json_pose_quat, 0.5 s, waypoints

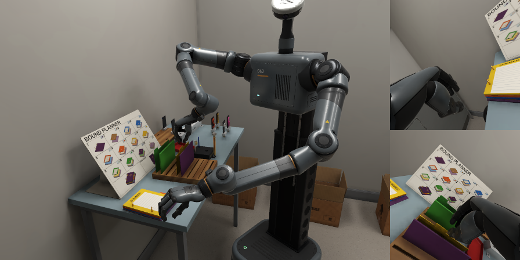R 455 -257 172, 7 -12 -99, 54 -83 14, 7, tips 17 35 123, 25 59 124, 6 59 124, -13 40 66. L 734 39 78, 42 -28 -86, -81 32 -50, 26, tips 17 -26 124, 25 -68 125, 6 -68 125, -14 -68 121. Base. Camera 1095 661 639, -58 -74 -35, -77 63 -5
{"right": {"position": [0.455, -0.257, 0.172], "rotation": [0.067, 0.957, 0.281, 0.017], "gripper": 0.007, "thumb": [0.017, 0.035, 0.123], "index": [0.025, 0.059, 0.124], "middle": [0.006, 0.059, 0.124], "ring": [-0.013, 0.040, 0.066]}, "left": {"position": [0.734, 0.039, 0.078], "rotation": [0.100, -0.533, 0.805, -0.242], "gripper": 0.026, "thumb": [0.017, -0.026, 0.124], "index": [0.025, -0.068, 0.125], "middle": [0.006, -0.068, 0.125], "ring": [-0.014, -0.068, 0.121]}, "base": [0.000, 0.000, 0.000]}

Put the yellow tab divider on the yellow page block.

{"right": {"position": [0.441, -0.264, 0.164], "rotation": [0.070, 0.957, 0.281, 0.019], "thumb": [0.016, 0.035, 0.123], "index": [0.024, 0.059, 0.124], "ring": [-0.013, 0.040, 0.067]}, "left": {"gripper": 0.025, "ring": [-0.015, -0.068, 0.121]}}
